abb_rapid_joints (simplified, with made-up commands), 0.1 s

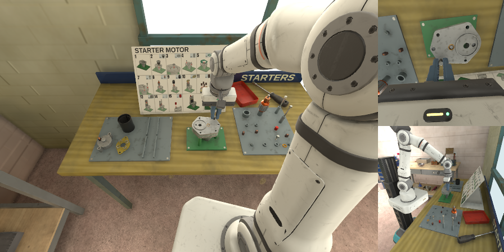R joints -24 10 119 0 52 -169, 441 168 117, 0 0 -100, -22 97 0, 9. Torso joints 407. Camera -4 167 605, 60 14 -79, 23 -97 0
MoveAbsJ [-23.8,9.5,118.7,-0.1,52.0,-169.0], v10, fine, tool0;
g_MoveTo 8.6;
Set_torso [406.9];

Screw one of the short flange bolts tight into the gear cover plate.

MoveAbsJ [-23.8,10.2,119.3,-0.1,50.7,-169.0], v60, fine, tool0;
g_MoveTo 0.0;
